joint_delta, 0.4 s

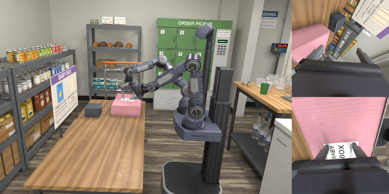R joints 6 42 25 73 -38 75 -64, 565 -173 96, 2 0 -100, -100 -1 -2, 78. L joints -5 12 5 120 -28 -15 -59, 544 99 219, 83 -43 -36, 50 30 81, 110. Torso joints 417. Base. Camera 382 1615 666, 2 -95 -30, -100 -3 4

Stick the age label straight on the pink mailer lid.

R496495501491504514497501 B500500500
